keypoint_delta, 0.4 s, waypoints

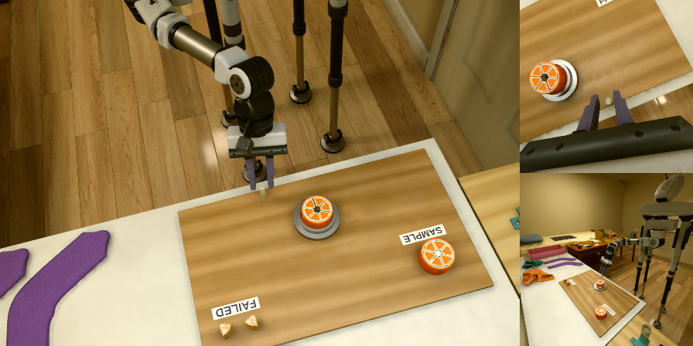R -69 896 519, 1 90 -45, -100 -1 -4, 24. Camera 963, -7 85 52, 100 8 0

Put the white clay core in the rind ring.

R500512499
